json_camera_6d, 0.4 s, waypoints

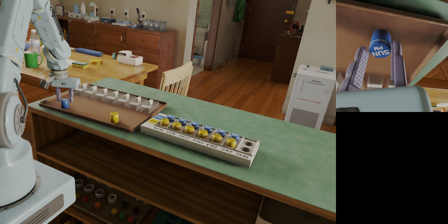R -432 -55 1120, -9 91 40, -100 -8 -3, 37. Base. Camera 469, 8 -92 -39
{"arm": {"position": [-0.432, -0.055, 1.120], "rotation": [-0.004, 0.400, -0.916, -0.996, -0.082, -0.032], "gripper": 0.037}, "base": [0.000, 0.000, 0.000]}

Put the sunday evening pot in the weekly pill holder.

{"arm": {"position": [-0.429, -0.051, 1.121], "rotation": [-0.010, 0.400, -0.917, -0.996, -0.084, -0.026], "gripper": 0.026}, "base": [0.000, 0.000, 0.000]}
